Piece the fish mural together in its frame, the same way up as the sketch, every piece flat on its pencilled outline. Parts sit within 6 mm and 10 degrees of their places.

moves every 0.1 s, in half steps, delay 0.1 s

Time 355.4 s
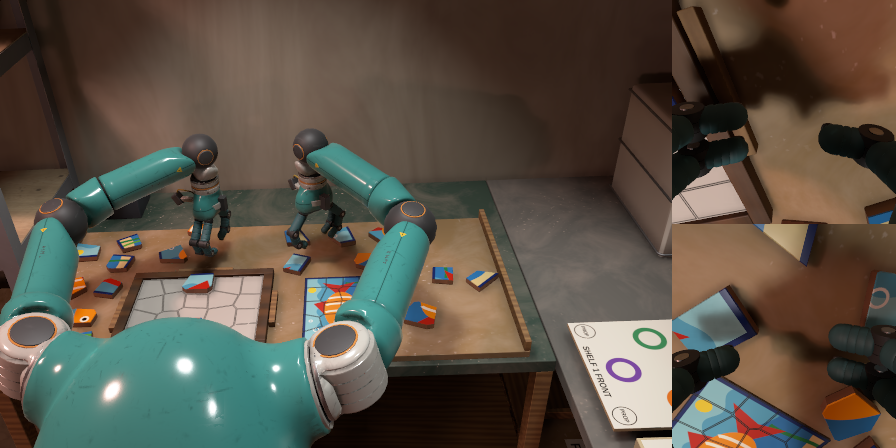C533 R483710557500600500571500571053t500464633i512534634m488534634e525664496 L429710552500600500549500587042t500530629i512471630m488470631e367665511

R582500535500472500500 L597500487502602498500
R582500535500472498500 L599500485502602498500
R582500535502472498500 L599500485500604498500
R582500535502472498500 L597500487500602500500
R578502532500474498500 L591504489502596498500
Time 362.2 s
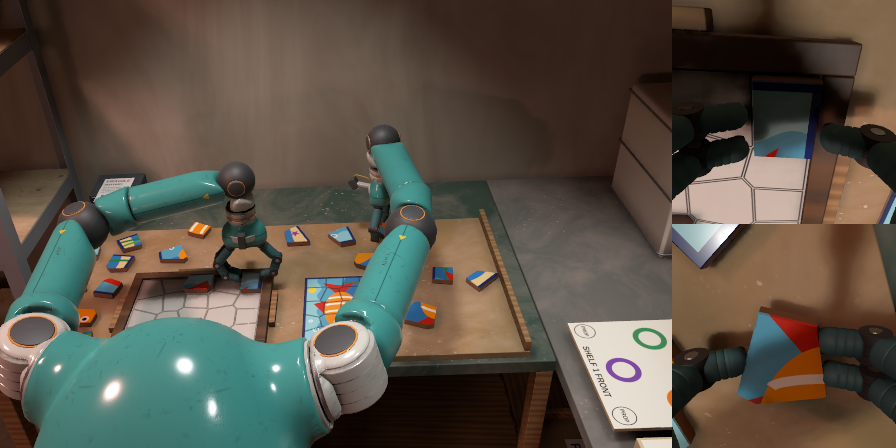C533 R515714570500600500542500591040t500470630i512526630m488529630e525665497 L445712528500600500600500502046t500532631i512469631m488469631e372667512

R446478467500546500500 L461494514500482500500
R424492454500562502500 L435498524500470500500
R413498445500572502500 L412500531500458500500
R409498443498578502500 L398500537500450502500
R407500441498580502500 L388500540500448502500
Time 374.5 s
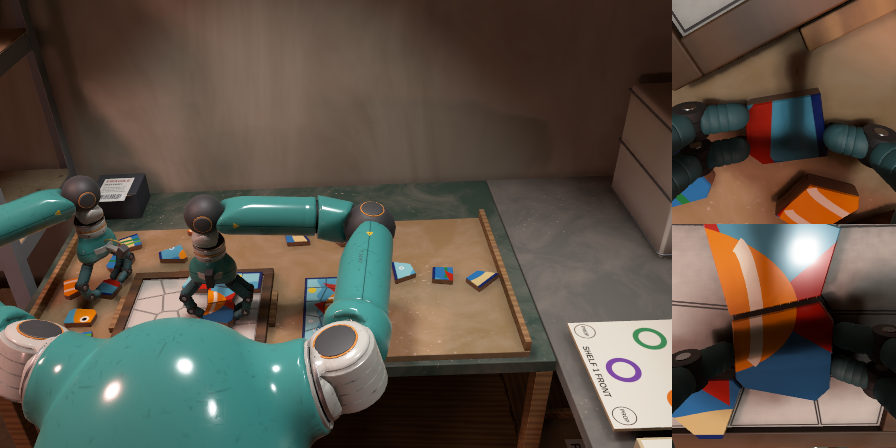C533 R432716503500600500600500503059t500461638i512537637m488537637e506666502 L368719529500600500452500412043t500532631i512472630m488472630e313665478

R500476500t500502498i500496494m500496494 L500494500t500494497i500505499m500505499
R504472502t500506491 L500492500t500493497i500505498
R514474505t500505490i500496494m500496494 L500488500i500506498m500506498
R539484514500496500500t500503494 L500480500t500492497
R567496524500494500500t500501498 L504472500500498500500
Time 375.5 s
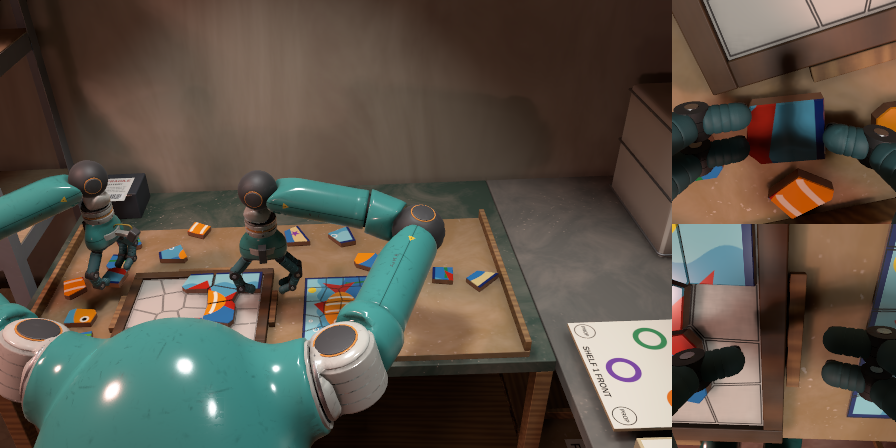C533 R462710514500600500599500511046t500467631i512530630m488530630e535665492 L380710527500600500479500402042t500532630i512473630m488472631e320664487

R616500540500492500500m500501500e575496448 L617500478500420500500
R616500542500492498500e563490449 L619502476500416500500
R614500542500492498500 L617500476500416500500
R616500540502492498500 L617500476500416498500
R616502540502490498500 L619500476500416498500
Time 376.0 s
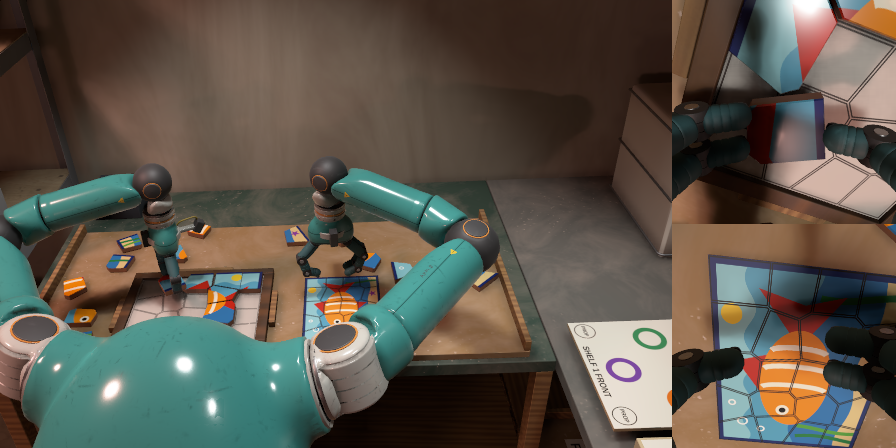C533 R494710526499600500598501518047t500468630i512531630m488531630e553664478 L412710521499600500553500415042t500532630i512474630m488472631e343665504

R614500540500490498500 L619500478500418500500
R610502538500492498500 L613500478500420500500
R590514531502494498500 L591500483500436500500
R565524524502494498500 L567498488500452498500
R533526514 L534500492500474498500
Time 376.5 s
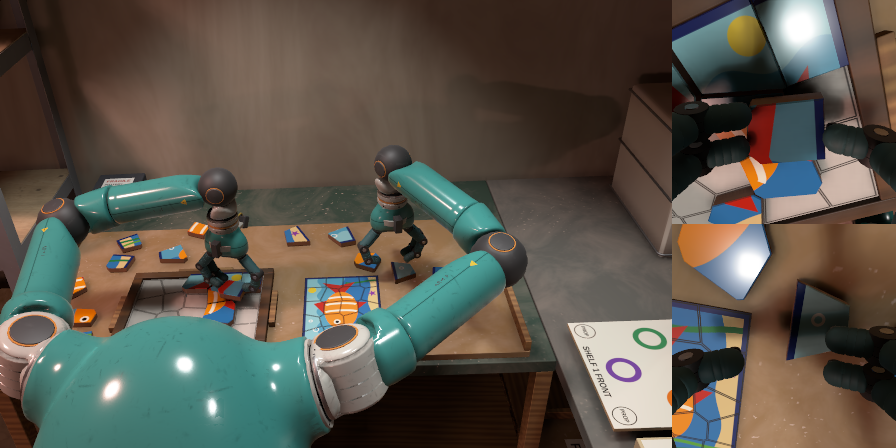C533 R522712535500600500597500525047t500468630i512532630m488531630e559665471 L442710515499600500595501468042t500532630i512474630m488472631e369664511

R510522505 L510500497500490498500e508492500
R500512500
R500504500500500500500
hold
hold
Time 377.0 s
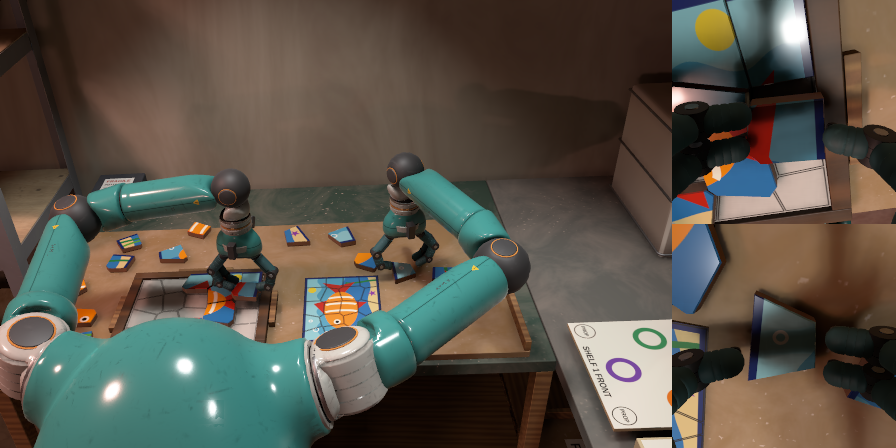C533 R525716537500600500596500527047t500468630i512532630m488531630e559667471 L444710514500600500597500476042t500532630i512474630m488472631e369663511

R498508500 L500504504500494500500
R498514500e502498496 L500508506500486500500
R500514500 L500512504
R500510500t500503500i500496500m500496500 L500514500500496500500
R500508500t500504500i500495500m500495500 L500516498
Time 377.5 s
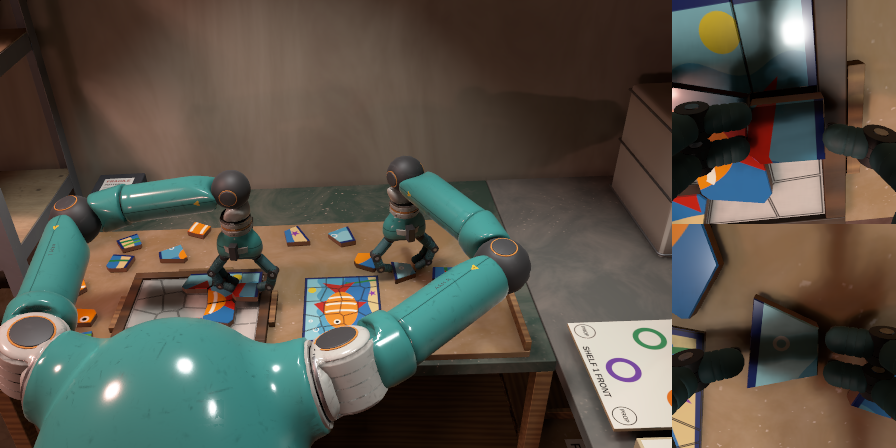C533 R525719537500600500596500527047t500468630i512531630m488531630e559667471 L444712515500600500598500482042t500532630i512474630m488472631e369664511

Rt500504500i500495500m500495500 L500514500
Rt500505500i500495500m500495500 L500508500
Rt500500499i500495500m500498500 L500506500t500492497i500506497m500507497
Rt500501499i500499500 Lt500497499i500502499m500503499
Rt500506497i500496498m500496498 L500500500t500501501i500499500m500499500
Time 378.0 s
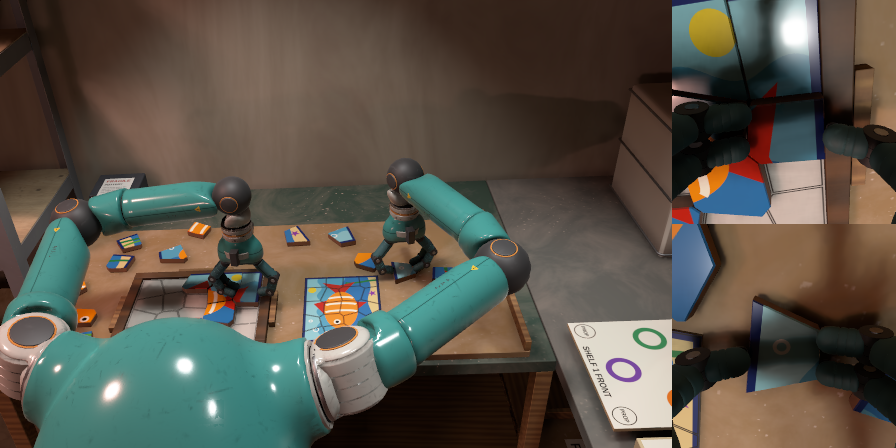C533 R525719537500600500596500527038t500471630i512526631m488526631e559667471 L444715515500600500598500483042t500532630i512474630m488472631e369666511

Rt500510496i500494497m500493497 Lt500502502i500498500m500498500
Rt500511496i500492497m500492497
Rt500512496i500491497m500491497 L500498500t500500499i500495500m500496500
R500498500t500512495 L500496500t500499498m500497500
R500496500 L500492500m500498500
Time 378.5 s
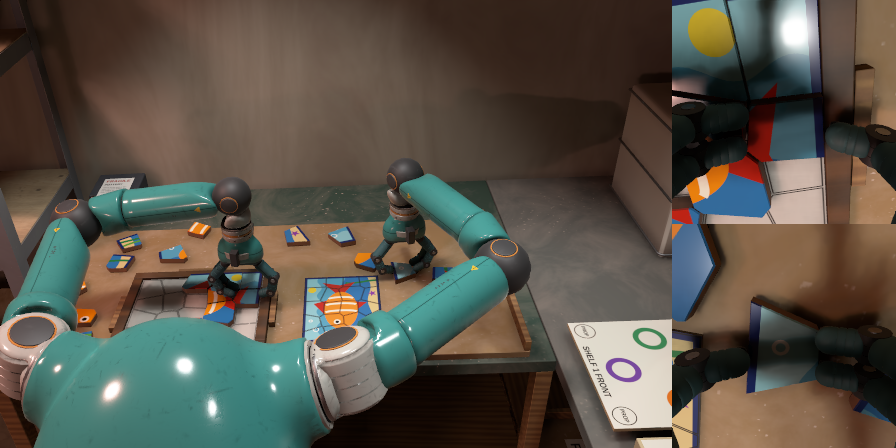C533 R525719537500600500596500527038t500471630i512526631m488526631e559667471 L444714515500600500598500482046t500533631i512470630m488469631e369665511

R500494500m500490497 L500488500t500502501i500496503m500497503
R500492500 L498488502
R500488500 L492490504
R500480500 L477494511t500501501
R496472500500502500500 L461498518
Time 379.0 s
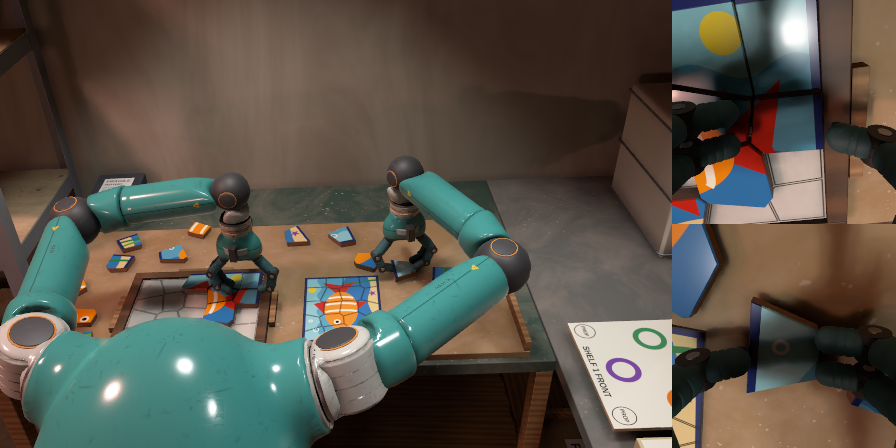C533 R525717537500600500596500527038t500471630i512526631m488526631e559666471 L443711516500600500598500482052t500535631i512465633m488465634e367664511

R482466499500508500500 L445500525t500501501
R460466498500514500500 L434500530500498502500
R426480494500526500500 L432502532
R398494492498540502500 L434500532500498500500
R380500493498546502500 L434500532
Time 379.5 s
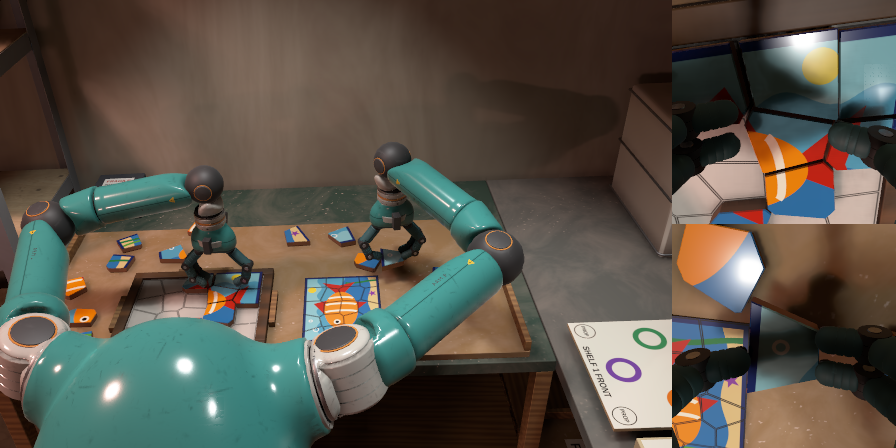C533 R513710536500600500599500511038t500471630i512526631m488526631e554665477 L427711524500600500599500484053t500536633i512465633m488465634e352665507

R374500493500548502500e445498553 L432500530500498500500
R374500491500548502500e439498553 L432500530
R374500491498550502500e429496554 L432500530500498500500
R374500493498550502500e423498552 L432500532
R376498493500548502500 L434500532500498500500
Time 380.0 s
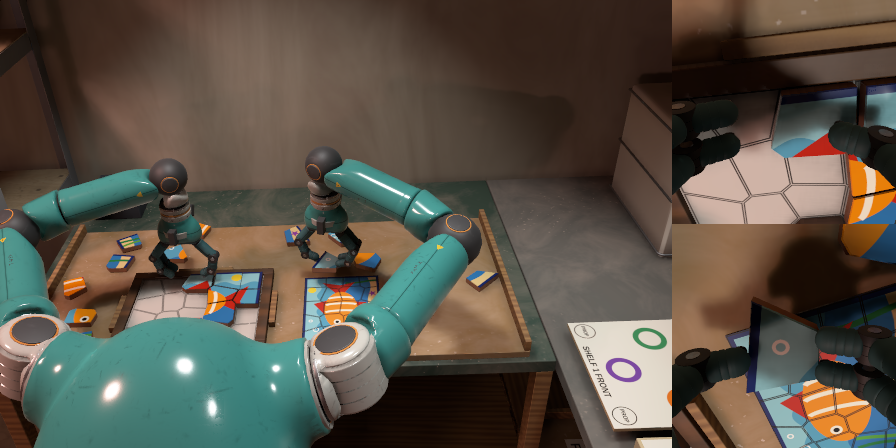C533 R478710533500600500594500465038t500471630i512526631m488526631e535664492 L408711532500600500599500485053t500536633i512465633m488465634e339665501

R376500491500548502500 L434500530
R376500493500550502500 L434498532502498502500
R376500493498550502500 L432500532
R376500491498550500500 L432502532500498500500e471490478
R376500491500548500500 L432500532e473492479
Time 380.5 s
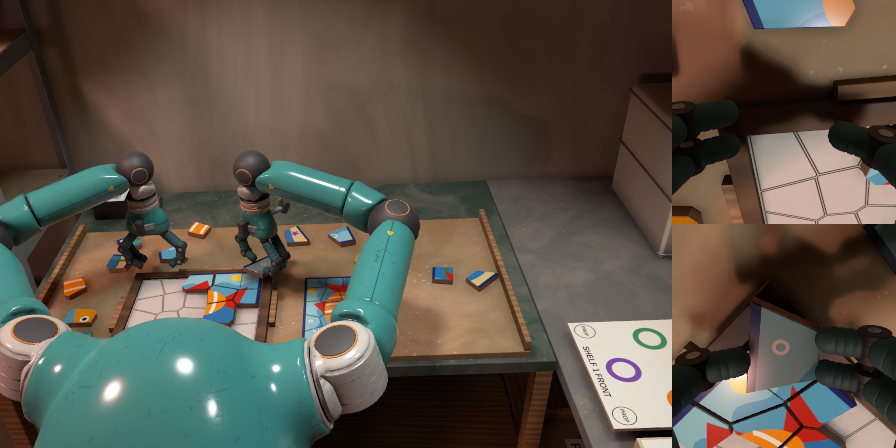C533 R444710531500600499568499427038t500471630i512526631m488526631e508664501 L390711541500600500599500487053t500536633i512465633m488465634e330664495

R376498493500548502500 L434498530
R378500493500548502500 L434500528500498500500
R382502492500546500500 L436500531
R406502493500538500500 L449506525
R432500494500526502500 L465512518502498502500
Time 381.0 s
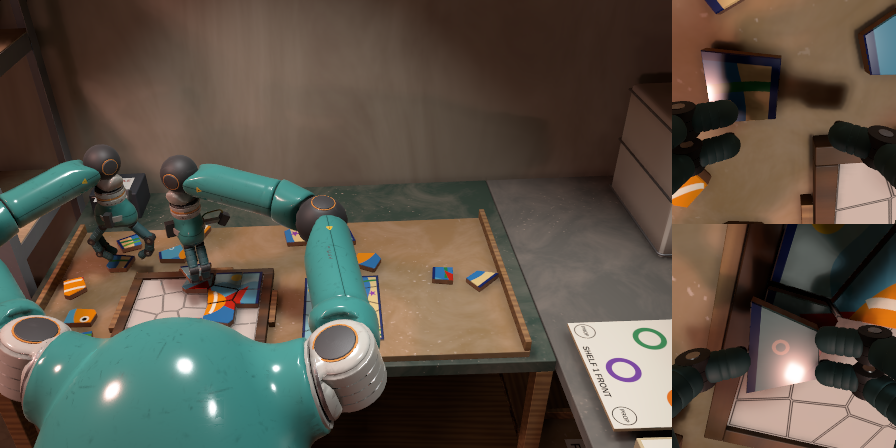C533 R411710529501600499530499405038t500471630i512526631m488526631e477662500 L372712550501600499599499488053t500536633i512465633m488465634e325664491

R464502498502514502500 L481514509
R488502499 L494512502
R498502502 L500508500
hold
L500500500
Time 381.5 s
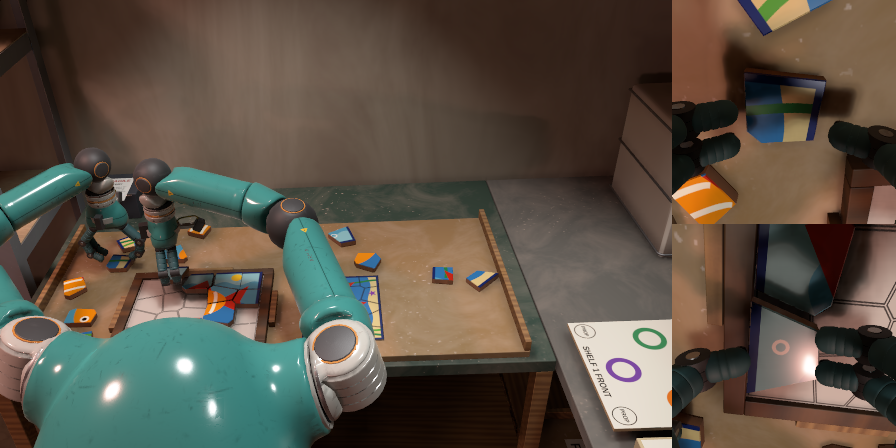C533 R404711529500600500521500402038t500471630i512526631m488526631e472662499 L368715552500600500599500489053t500536633i512465633m488465634e324665491

hold
R502500500500502500500 L500500500
R500504500 L500510500
R500508502500502500500 L500518500
R500514502500502500500 L500518500
R500516500 L500516500t500495497i500505497m500505497
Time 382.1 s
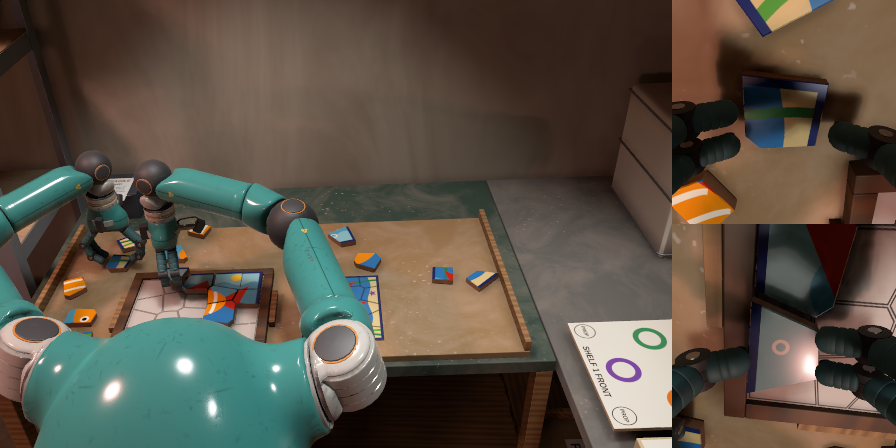C533 R404712529500600500519500402038t500471630i512526631m488526631e472663499 L368717552500600500599500489053t500536633i512465633m488465634e324666491

R500516500 L500510500t500494497i500506497
R500514500 Lm500505498
R500510500 Lt500498499i500504499m500504499
R500506500t500509496i500493497m500493497 Lt500503502i500501500m500501500
Rt500503499i500498499m500497499 Lt500500501i500503499m500503499
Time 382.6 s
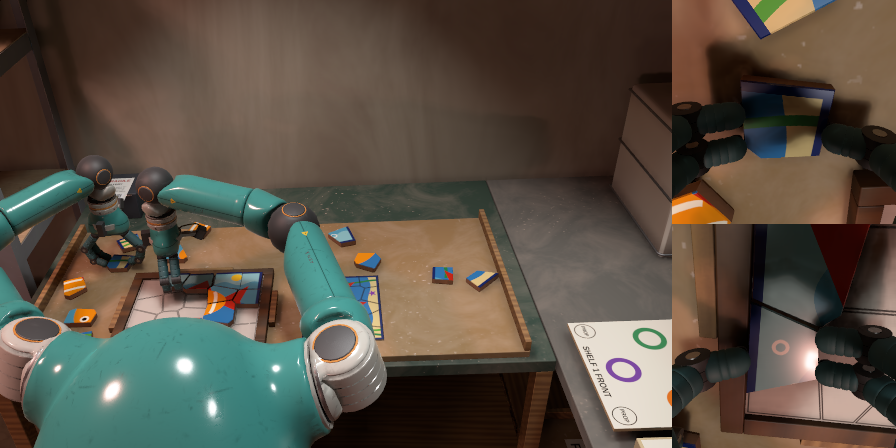C533 R404715529500600500519500402038t500471630i512526631m488526631e472664499 L368719551500600500599500489044t500531630i512470631m488470631e324667491

Rt500499500i500501500m500501500 Li500502499m500502499
Rt500498500i500503501m500503500 Lt500497499i500503499m500503499
Rt500497500
Rt500498500i500503501
Ri500503501 Lt500498499
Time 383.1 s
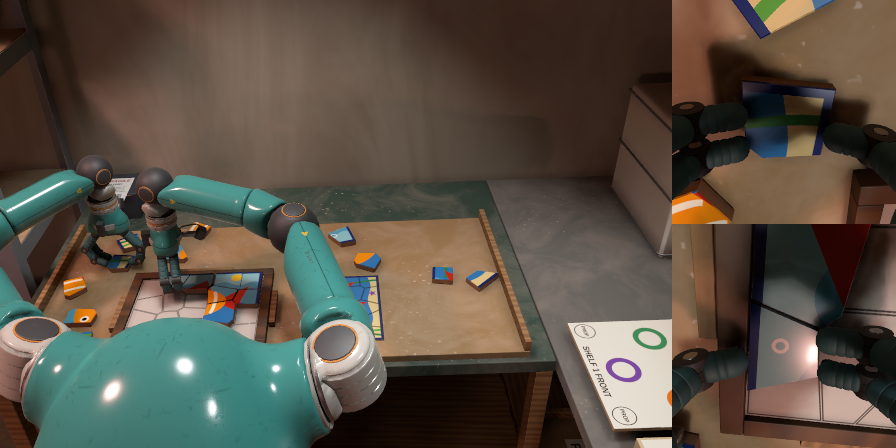C533 R404716529500600500519500402041t500469630i512526630m488528631e472664499 L368719551500600500599500489043t500532631i512471630m488472630e324667491

Ri500504502m500501500
Ri500504502
R500500500i500505502
R500498500 L500498500
R500490498i500505502
R500480498t500496502i500511506m500506504 L500496502
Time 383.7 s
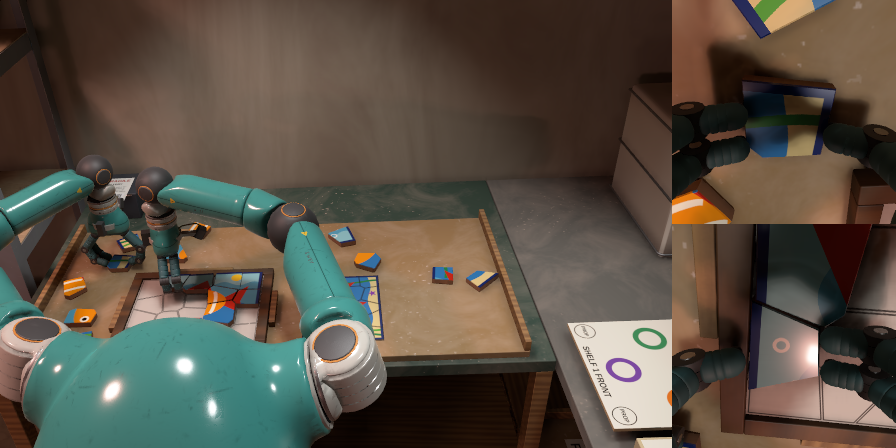C533 R404715529500600500519500402045t500468630i512530631m488529631e472664499 L368718552500600500599500489043t500532631i512472630m488472630e324667491

R504476500500502500500t500493506i500509507m500508507 L500492500t500497498i500503499m500503499
R512478503500508500500t500495505i500505505 L500486500t500496498i500504499
R538488508500522500500i500500502 L500480500m500504499
R567496512500538500500 L504472498500502500500t500495498
R593500517498552502500 L517468489500508500500t500494498i500505499
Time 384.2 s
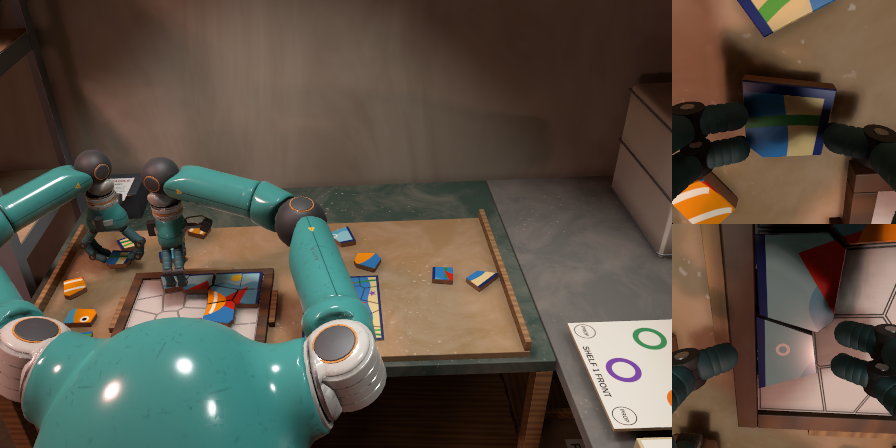C533 R412710530500600501503501400058t500463636i512538638m488538638e480662501 L368714551500600500599500489043t500532630i512472630m488472630e324665491

R607500520498562502500 L531468474500516500500m500505499
R611500518498566500500t500499501 L559480453500530500500t500493497i500506498m500506498
R611498518498566500500 L584494434500544500500e508494506
R613500520498566500500 L596500423498552500500e515494513
R611500520500566500500 L600500421498552500500t500491497i500508498m500507498
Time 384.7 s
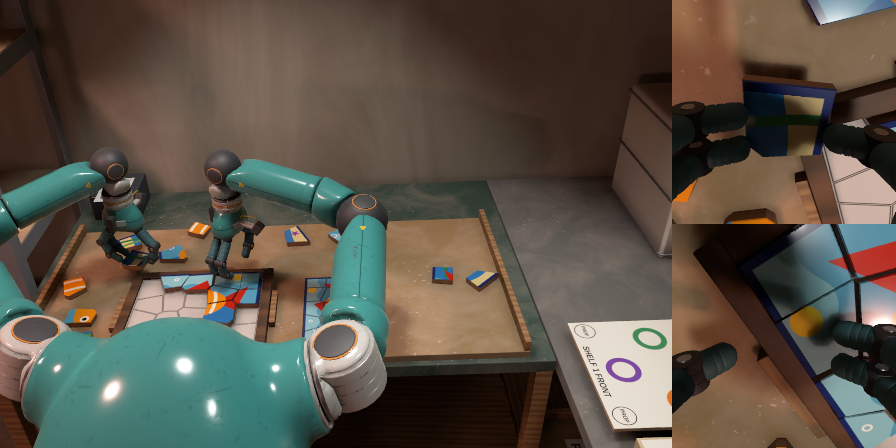C533 R443710536500600500444500417059t500462637i512537638m488538638e508663501 L386709537500600500590501457043t500532630i512472630m488472631e326663492

R611500520500566500500 L601500419498552500500
R611500520498564500500 L601500419498554498500
R613500518498564500500 L603500419498554498500t500490496i500509497m500508497
R613500518498566500500 L603500419500552500500e572500542
R613500520500566500500e566490466 L603500417500554500500e580496540
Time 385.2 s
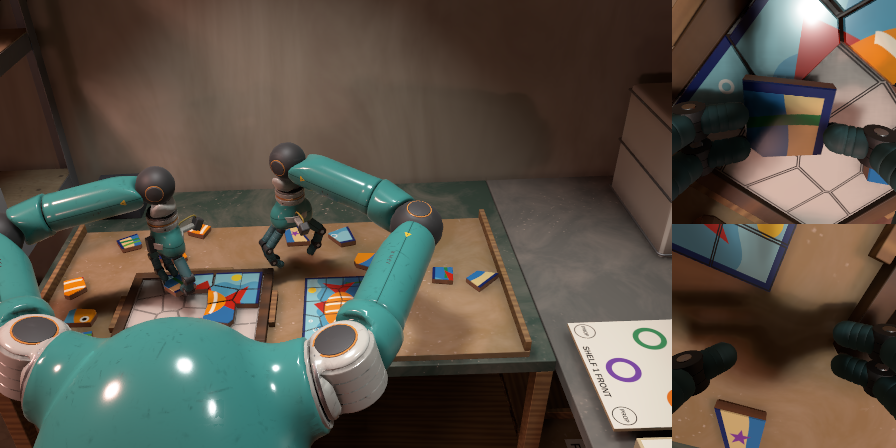C533 R474710541500600500406500466059t500462637i512537638m488538638e531663494 L414710515499600501558501418043t500532630i512472631m488472631e341664502

R611500520500566500500e558490465 L601498419498554498500
R611498520500564500500 L601498419498552498500
R607504518498562500500 L596502423498550500500
R587506515500550500500 L577500438500540500500
R563514511500536498500 L557500455500528498500
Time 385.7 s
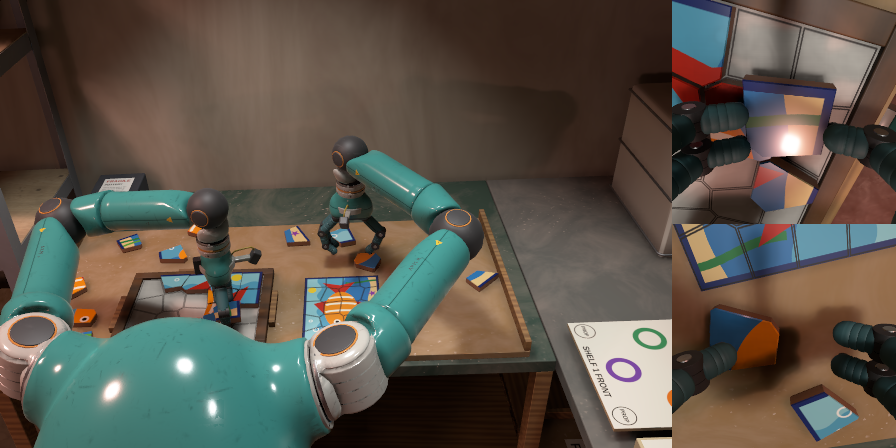C533 R502711546499600500403499524059t500462637i512537638m488538638e544662485 L440710494499600501514501401043t500532630i512472631m488472631e368664511

R532516506500520498500 L529500478498516498500
R510514503 L508500492
R500510500
R500504500 L500500500
hold
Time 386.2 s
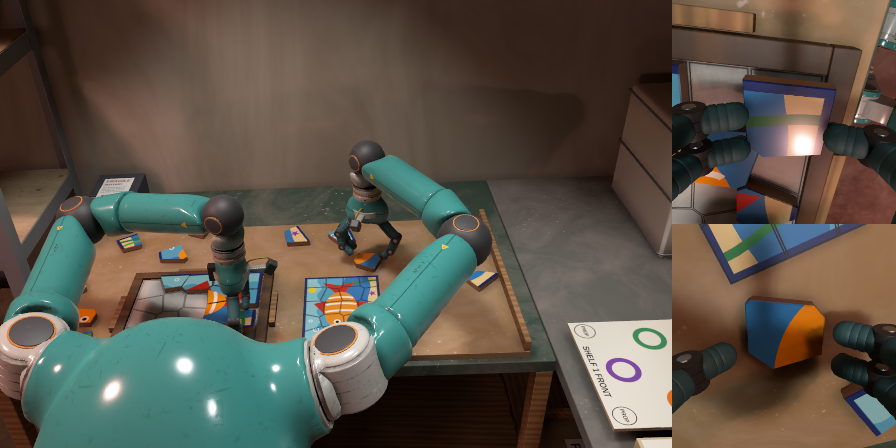C533 R507714547500600500405500533059t500462637i512537638m488538638e546663484 L444710490500600500507500400043t500532630i512472631m488472631e372664511

hold
R498510500 L498504500500502500500
R500520500500498500500 L496510500
R500526500 L498514500
R500524500t500502497i500496494m500496494 L500516500
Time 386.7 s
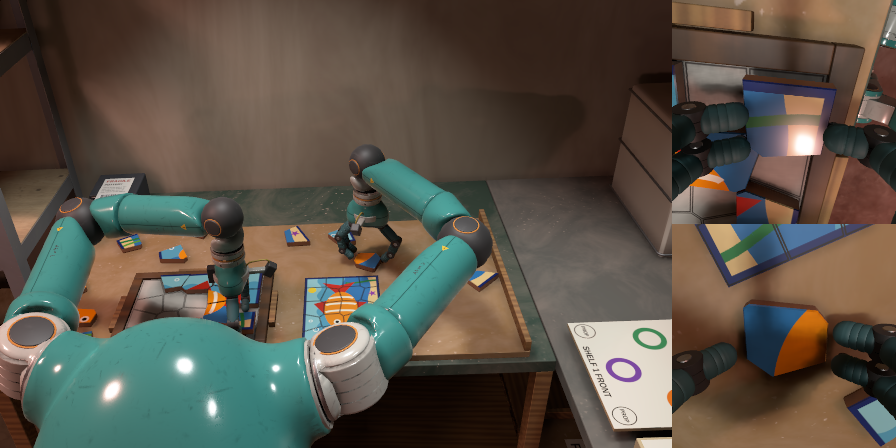C533 R507718547500600500405500532059t500462637i512537638m488538638e546665484 L443712490500600500506500400043t500532630i512472631m488472631e372666512

R500518500t500505493i500495493m500495493 L500516500
R500512500i500495494m500495494 L500516500
R500506500t500502498i500499500m500500499 L500512500
Rt500502504i500497501m500497501 L500506500t500492497i500507497m500507497
Rt500508503i500494500m500494500 Lt500497499i500502499m500502500
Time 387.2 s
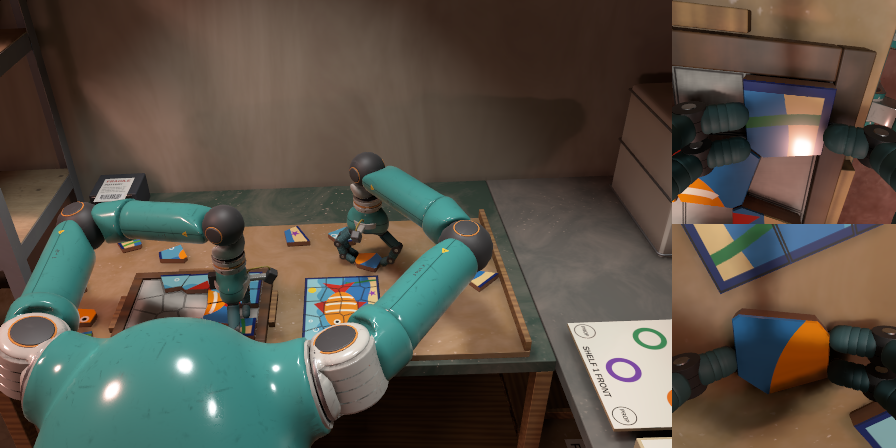C533 R507721547500600500405500532053t500464633i512534633m488534632e547666484 L443715490500600500506500400043t500532630i512472631m488472630e372668512

Rt500512500i500490498m500490499 Lt500501501i500499500m500499500
Rt500512498m500491498 Lt500501502i500498500m500498501
Rt500513494i500490495m500490495
Lt500499500
Rm500491496 Lt500498498m500498501
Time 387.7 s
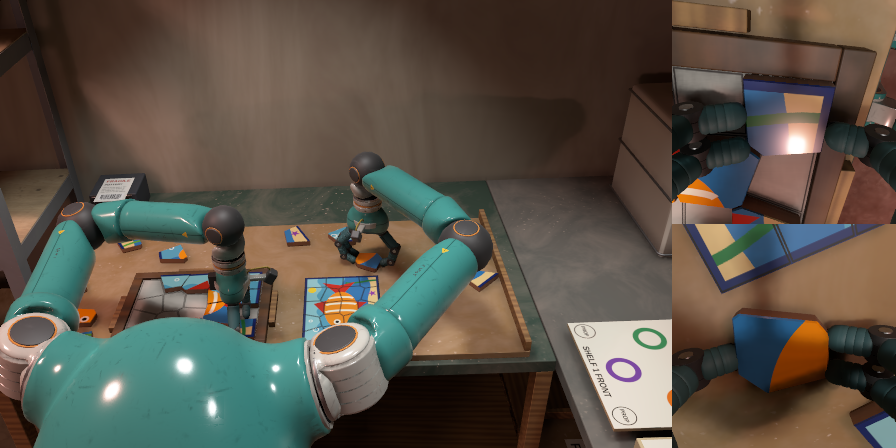C533 R507721547500600500405500532049t500465634i512532631m488532631e546666484 L443715490500600500506500400045t500533632i512470631m488472630e372668512

R500494500i500491497 Lm500497501
R500488500 L500498500
R500478500 L500488500t500500499
R500470500500498500500 L500476502t500501501i500497501m500495502
R494464494500486500500 L500470502500498500500t500505508i500490513m500490513
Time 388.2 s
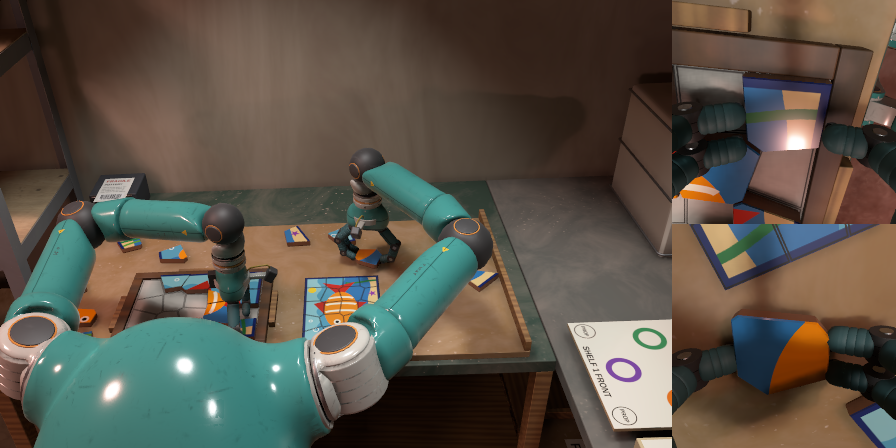C533 R507716547500600500405500531049t500465633i512532631m488532631e546665484 L443712491500600500506500400045t500532630i512470631m488469631e372666512

R489464487500468500500 L498470504500488500500t500512514
R479476479500442500500 L493482516500464500500m500495509e486480497
R470492470500416500500e504494494 L490494528500438500500i500496504m500496504e480486497
R464500466500404498500e504496492 L488500539500414500500t500503502e476490497
R462500464502400498500e502498496 L486500545500398502500t500501500e474490497
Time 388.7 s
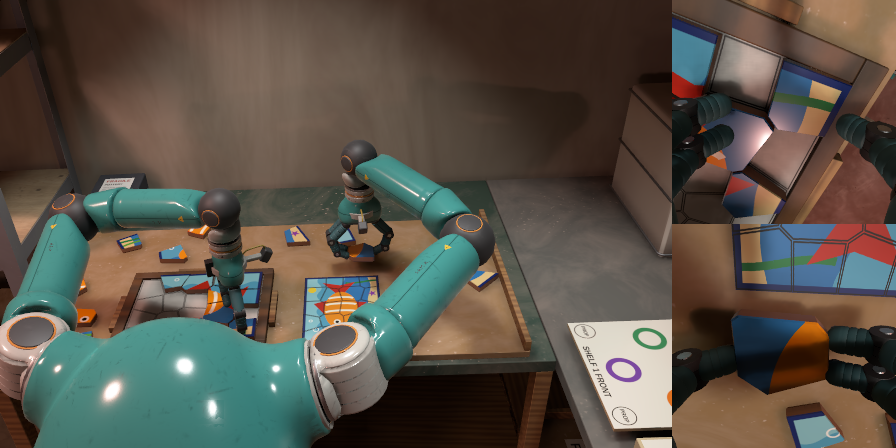C533 R500711540500600500405500470049t500465633i512532631m488532631e547662483 L442708496500600500549500413069t500544645i512458645m488457645e368662511

R464502464500398498500 L483500547500394502500e478486495
R464500464500396498500 L485500547500392500500
R462500464500398500500 L485500547500392500500
R464500464500398500500 L483500547500392500500
R464500464500398498500 L483500547500392502500
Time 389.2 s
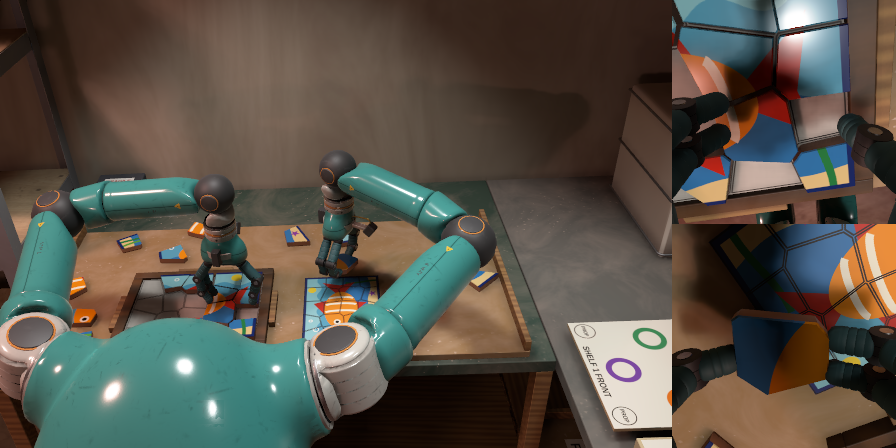C533 R490711530500600500472500404049t500465633i512532631m488532631e547664483 L437708509500600500600500497070t500544644i512457645m488457645e362659509

R462498464500398498500 L485500547500392502500
R462500464500398500500e494498506 L485500547500392500500e488484497
R464500464500398500500 L483500547500392500500
R464498462500396498500 L483498547500390502500
R464500464500398498500 L485500547500392502500
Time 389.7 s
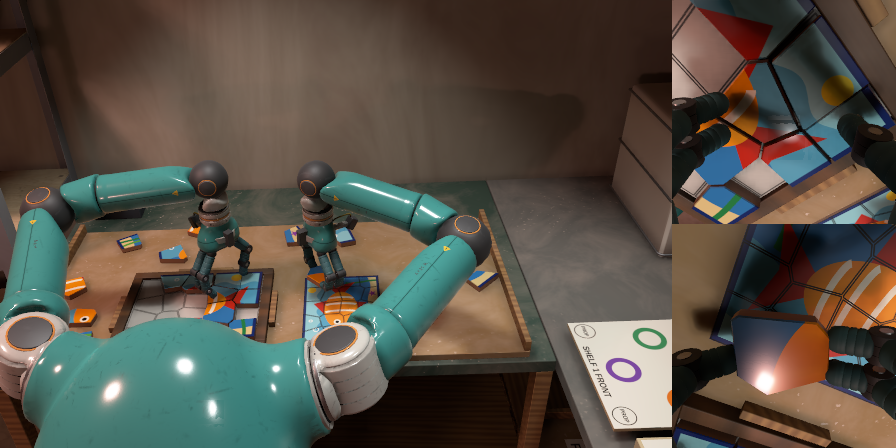C533 R480711520500600500565500424049t500465633i512532631m488532631e545664485 L433708523500600500553500585070t500544644i512457645m488457645e359657508

R464500464500396500500 L485500549500390500500
R464500464500398500500i500492498m500492499 L483500547500390500500
R462500464502398500500e481500513 L483500547500392502500
R464500464502398500500 L485500547500392502500
R464500462500398500500 L486500545500394500500
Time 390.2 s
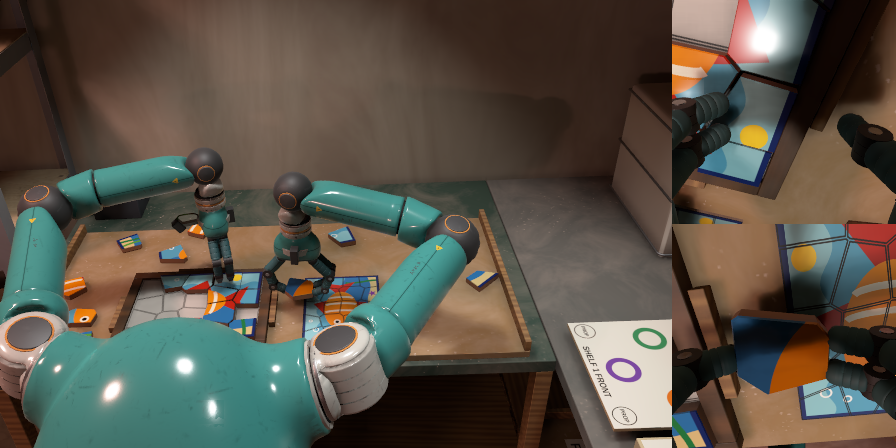C533 R470711510500600500599500512050t500465633i512532631m488532631e541666488 L429708536500600500453500588070t500544644i512457645m488457645e359656508

R464502462500398498500 L485502547500392500500e504488498
R464500464500400500500 L483502547500392502500e510490501
R466498466500404500500 L486498543500398502500e510494501
R471500472502420500500 L488500535500416500500
R479500481502442500500 L493500526500440500500
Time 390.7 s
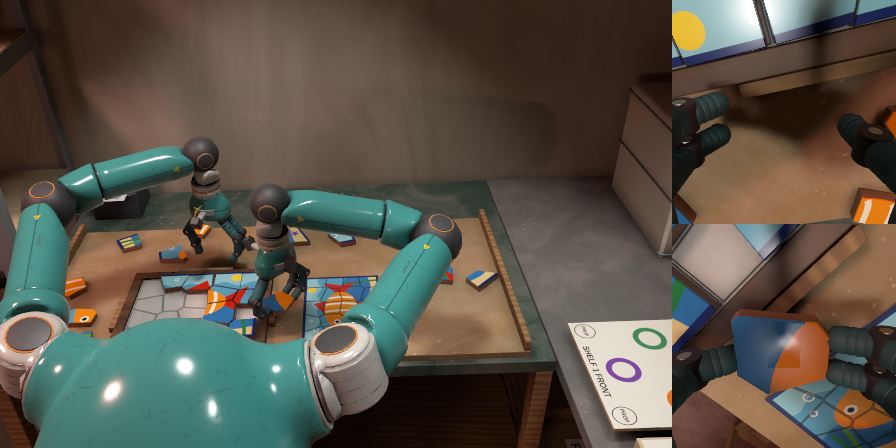C533 R461711500500600500552500586050t500465633i512532631m488532631e534668493 L425708548500600500401500512070t500544644i512457645m488457645e361654508

R489500489500468500500 L495500514500468500500
L498500504502488500500
hold
R500500500500500500500
hold
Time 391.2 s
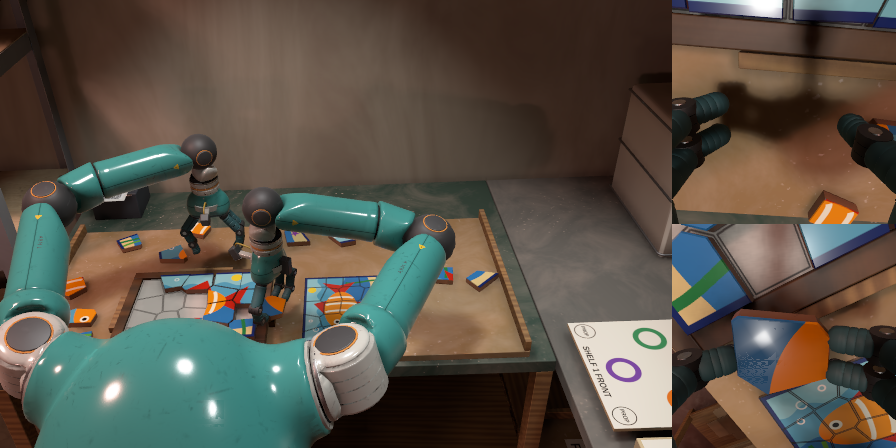C533 R459711499500600500539500592050t500465633i512532631m488532631e532669494 L424708550500600500400500497070t500544644i512457645m488457645e361654508

hold
B500500504
B501502515
B501503530
L498500502 B501505544
B502506556
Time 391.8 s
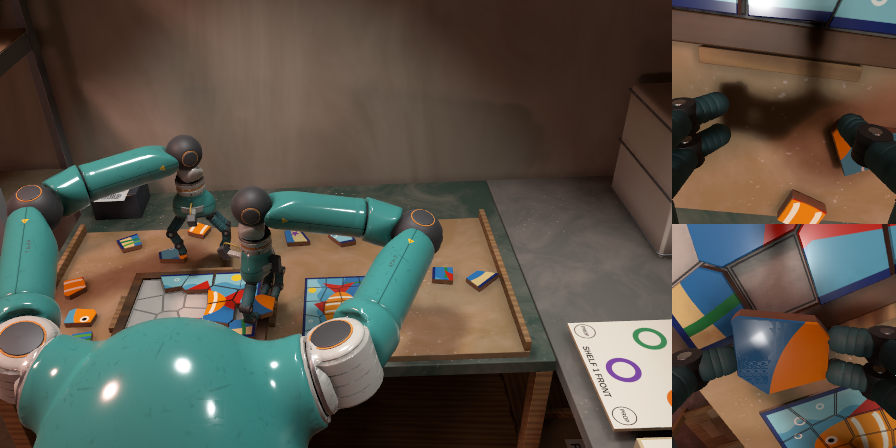C533 R450712501500600500531500595050t500465633i512532631m488532631e523669502 L410708549500600500401500489070t500544644i512457645m488457645e351654502

B502507564
B502507569
B502507569
B502506565
B502506558
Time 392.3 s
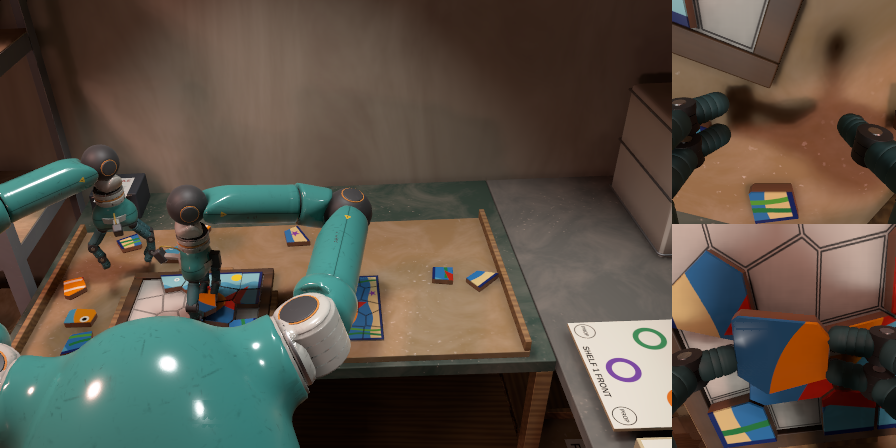C533 R419711503500600500506500600050t500465633i512532631m488532631e490669522 L369708539500600501407500464070t500544644i512457645m488457645e324654479

B502505548
B501503534
B501502519
L502500500
hold
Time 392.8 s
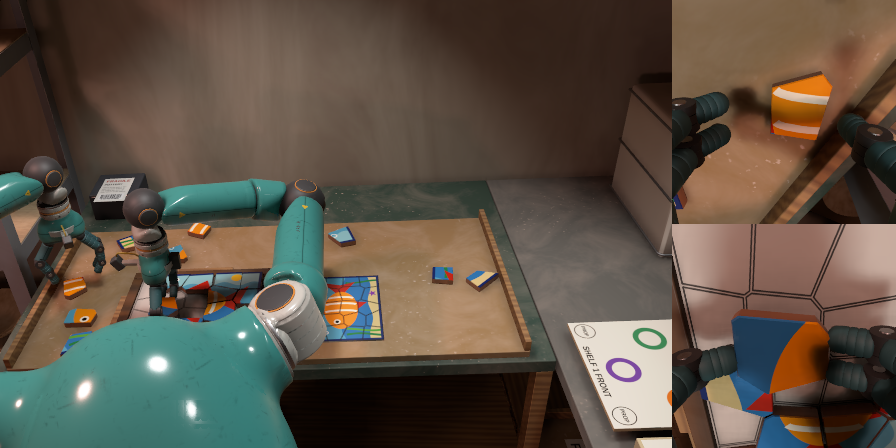C533 R406711501500600500494500600050t500465633i512532631m488532631e474669529 L352708532500600501411500454070t500544644i512457645m488457645e314654466

hold
hold
hold
R498506500500504500500 L496512502
R496512500500506500500 L494524504500502500500
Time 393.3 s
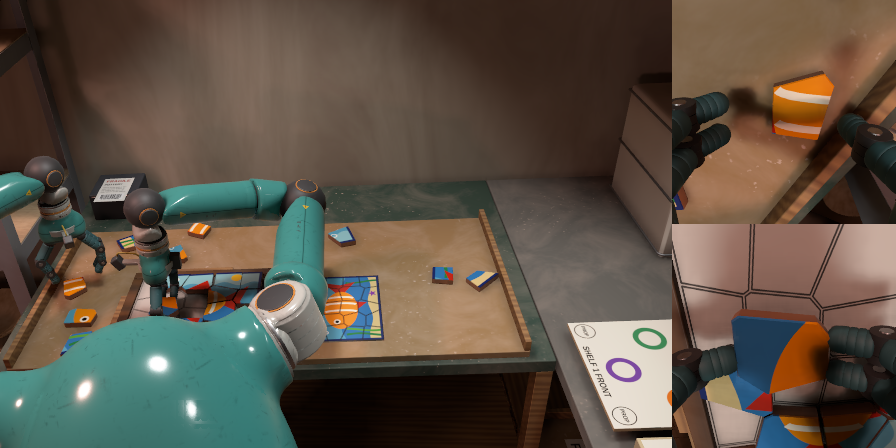C533 R406712501500600500496500600050t500465633i512532631m488532631e474669529 L352709532500600500411500454070t500544644i512457645m488457645e314654467

R496518500t500513495i500492499 L496528502
R498520500 L498524500
R500518498 L500520500
R500514498 L500514500
R500510500 L504508502
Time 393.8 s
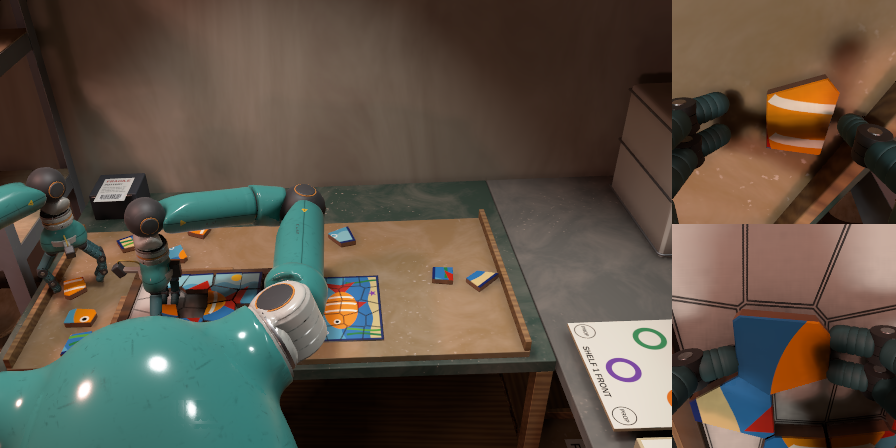C533 R406717501500600500497500600050t500466633i512533632m488533632e474672529 L351715532500600500411500455070t500544644i512457645m488457645e313657467

R500506502t500509497i500493498m500493498 L506504504
Rt500503499i500497499m500497499 L510500507
Rt500499501i500501501m500501501 L514500507
R500498500t500499502i500502503m500502503 L518500507
R500494500t500499503i500502504m500502504 L516500509
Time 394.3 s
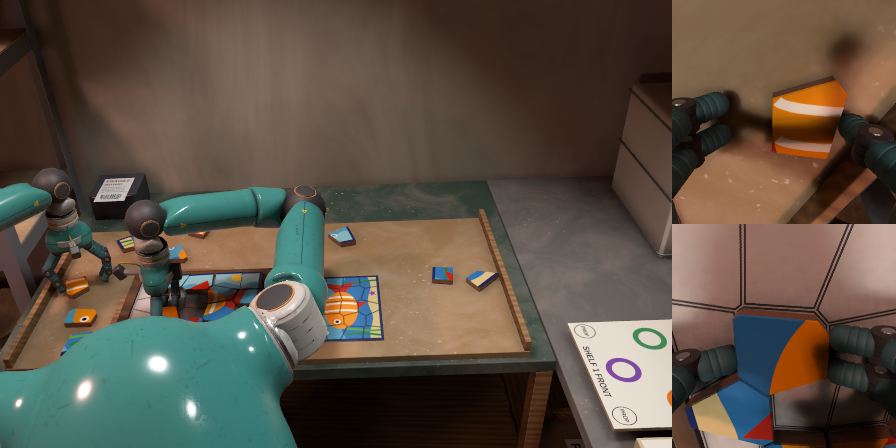C533 R406717501500600500497500600053t500464634i512534633m488534633e474672529 L354716534500600500411500455071t500545644i512457645m488457645e316658469

R500484500 L512500507
R500476500t500502497i500495496m500495496 L508500504
R502474504500502500500t500502496i500495495m500495495 L502498502
R501474512t500500497m500496496e508470498 L498496500
R500484540500506500500t500502499i500501501m500501501e518466497 L498486498
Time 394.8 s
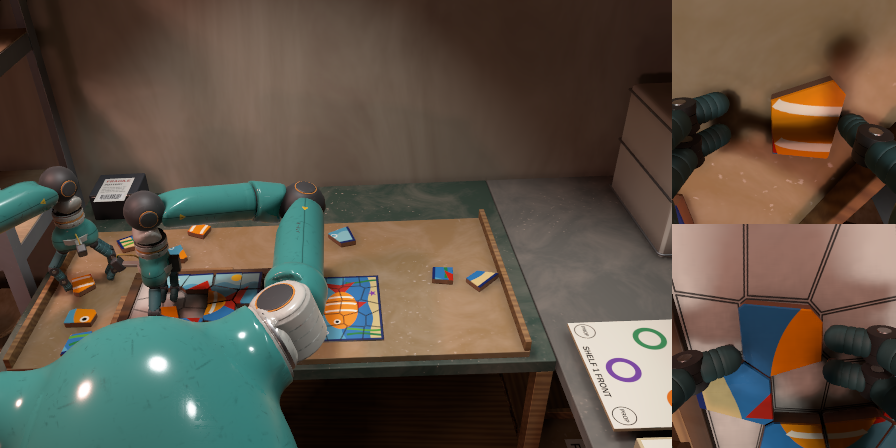C533 R406712503500600500498500600048t500465632i512530631m488530631e475668528 L356715535500600500411500454071t500545644i512457645m488457645e317658470

R500494570500512500500t500508497i500497499m500497499e526482497 L498478498
R501500596500518500500t500504497i500499499m500499499e522494497 L498482498
R502500612500520500500t500501501i500498499m500496498 L494496496t500496496i500504494m500505494
R504500618500520500500t500499500m500501500 L490506493t500492492i500512486m500512486
R504502618502520500500 L488512493t500489486i500510487
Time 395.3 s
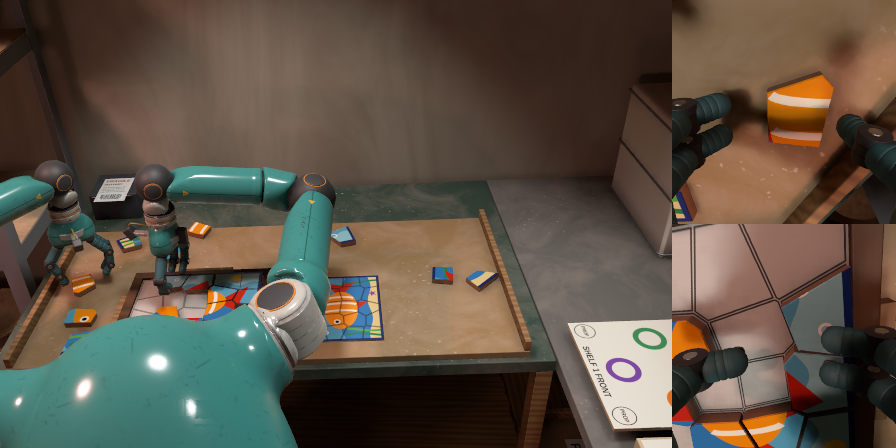C533 R406711529500600499514501599043t500469631i512529631m488528630e480666528 L355713534500600500411500455060t500540641i512463639m488463639e316656469

R502500618502520500500m500501501 L492510496t500491494i500500501m500500501
R502500618502522500500 L496510498t500503501i500500497m500500497
R502500618502522500500i500501500 Lt500503501i500501497m500502497
R502500616502520500500 L500502500t500501497i500503495
R502500608502518500500 Lt500496495i500500499m500499500
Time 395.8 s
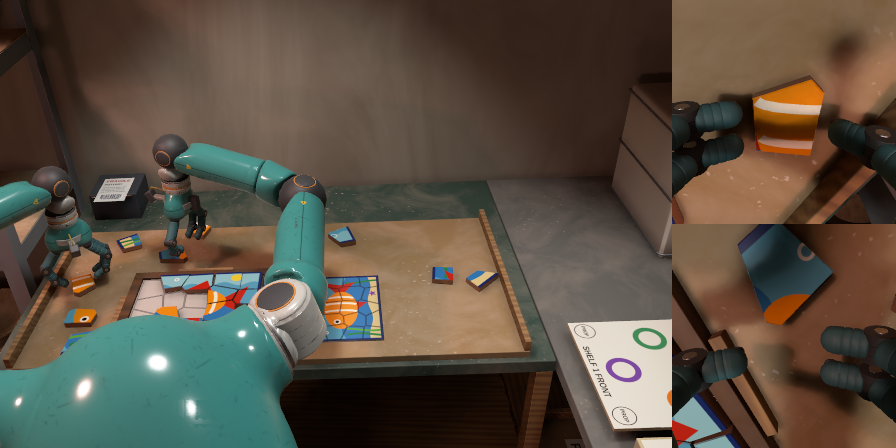C533 R406711561500600499534501594043t500470630i512529631m488530631e472666528 L354715533500600500411500454050t500536634i512469631m488469631e315657468

R501500600502518500500 Lt500494497i500504499m500503499
R499508584502516498500 Lt500498497i500500499m500500499
R498516570502512498500 Lt500499500i500502499m500502498
R497522546502508500500 Lt500501499i500498500m500499500
R497522520 Lm500499500
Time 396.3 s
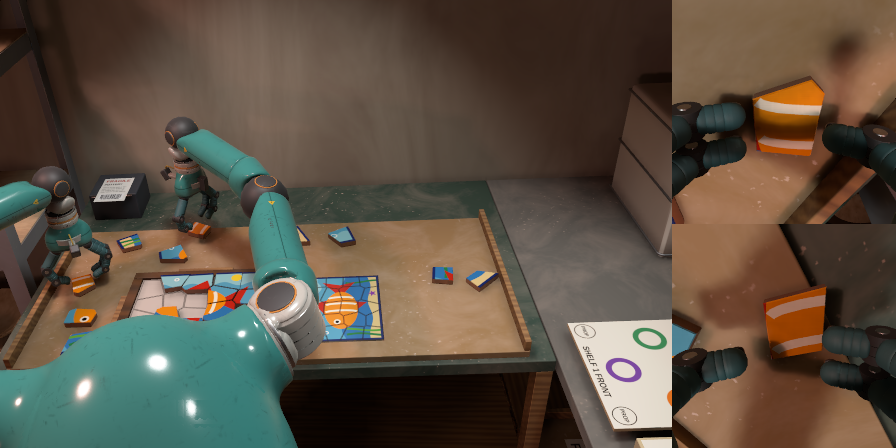C533 R407714583500600499546501589043t500470630i512530631m488529631e454665526 L354715533500600500411500454045t500532630i512470630m488470630e315657468

R498516506
hold
hold
hold
L500502500
L498510502500494500500
